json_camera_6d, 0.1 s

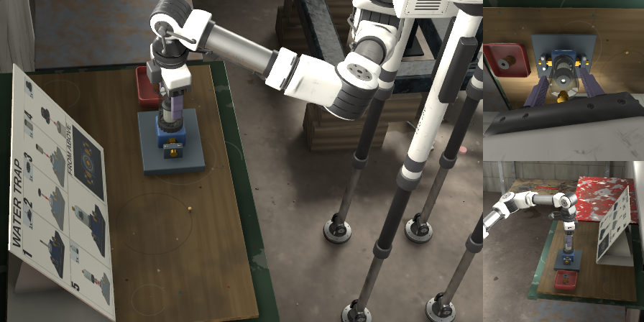R -146 -122 1653, -7 64 77, 39 73 -57, 61. Base. Camera 1338, 7 -64 -76
{"arm": {"position": [-0.146, -0.122, 1.653], "rotation": [0.920, -0.257, 0.297, 0.386, 0.725, -0.570], "gripper": 0.061}, "base": [0.000, 0.000, 0.000]}

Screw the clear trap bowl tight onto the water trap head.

{"arm": {"position": [-0.145, -0.122, 1.653], "rotation": [0.610, -0.579, 0.541, 0.789, 0.507, -0.348], "gripper": 0.061}, "base": [0.000, 0.000, 0.000]}
